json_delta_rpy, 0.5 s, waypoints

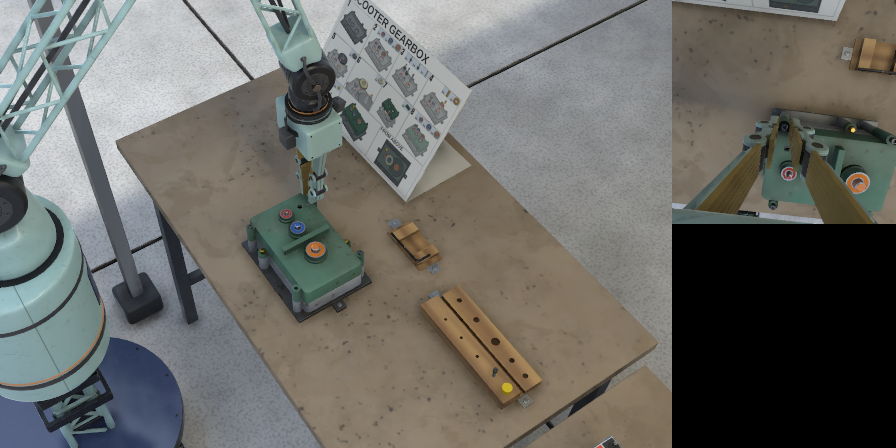R 616 -131 109, 0 0 -100, 0 -100 0, 18. Camera 6 -1146 1547, 33 50 -80, 84 -55 0

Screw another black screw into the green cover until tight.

{"arm": {"position": {"x": 0.1, "y": 0.0, "z": 0.6}, "rotation": {"roll": 0.0, "pitch": 0.0, "yaw": 40.3}, "grip": 0.11}}
